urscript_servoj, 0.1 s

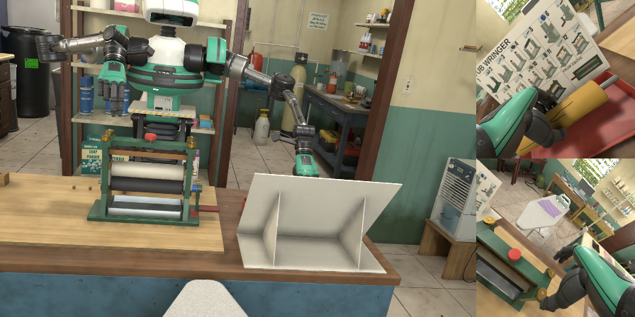R joints 88 39 -76 96 61 -78 49, 564 -105 351, 1 -1 -100, 99 12 1, 83, tips 15 -2 125, 24 96 126, 6 96 126, -10 40 66, -21 39 59. L joints 59 68 -76 69 85 -34 0, 547 495 108, 1 -1 -100, -100 0 -1, 41, tips 15 -18 125, 21 -74 125, 4 -74 125, -12 -74 122, -28 -72 109. Torso joints 427. Base. Camera 1789 88 630, -94 14 -31, 11 99 12
servoj([1.5365, 0.6779, -1.3178, 1.6680, 1.0631, -1.3694, 0.8526]) # right
rq_move(34) # right
set_thumb([0.015, -0.002, 0.125]) # right
set_index([0.024, 0.096, 0.126]) # right
set_middle([0.006, 0.096, 0.126]) # right
set_ring([-0.010, 0.040, 0.066]) # right
set_little([-0.021, 0.039, 0.059]) # right
servoj([1.0230, 1.1933, -1.3191, 1.2052, 1.4910, -0.6006, -0.0078]) # left
rq_move(145) # left
set_thumb([0.015, -0.018, 0.125]) # left
set_index([0.021, -0.074, 0.125]) # left
set_middle([0.004, -0.074, 0.125]) # left
set_ring([-0.012, -0.074, 0.122]) # left
set_little([-0.028, -0.072, 0.109]) # left
set_torso([0.427])
set_base([0.000, 0.000, 0.0000])

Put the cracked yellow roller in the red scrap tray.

servoj([1.5286, 0.7072, -1.3070, 1.6783, 1.0883, -1.3457, 0.7938]) # right
set_thumb([0.015, -0.002, 0.124]) # right
set_index([0.024, 0.096, 0.125]) # right
set_ring([-0.010, 0.040, 0.065]) # right
servoj([0.9935, 1.1682, -1.3227, 1.1753, 1.4853, -0.5614, -0.0127]) # left
rq_move(185) # left
set_thumb([0.016, -0.051, 0.115]) # left
set_index([0.020, -0.057, 0.121]) # left
set_middle([0.004, -0.065, 0.122]) # left
set_ring([-0.013, -0.068, 0.121]) # left
set_little([-0.028, -0.071, 0.109]) # left
set_base([0.000, 0.000, -0.0001])
